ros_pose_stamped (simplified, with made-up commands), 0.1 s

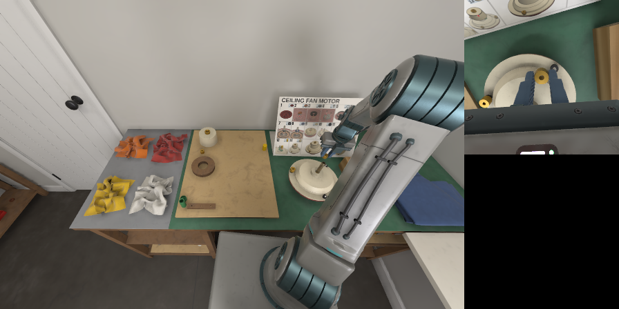R 528 -207 135, 14 -1 -99, -9 -100 0, 21. Base. Camera 0 158 717, 64 7 -77, 10 -99 0
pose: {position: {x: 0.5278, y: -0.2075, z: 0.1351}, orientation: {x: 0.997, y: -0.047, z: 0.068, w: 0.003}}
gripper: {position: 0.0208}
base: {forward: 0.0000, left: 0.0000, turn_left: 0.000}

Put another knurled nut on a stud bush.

pose: {position: {x: 0.5206, y: -0.2280, z: 0.1204}, orientation: {x: 0.997, y: -0.048, z: 0.068, w: 0.003}}
gripper: {position: 0.0000}
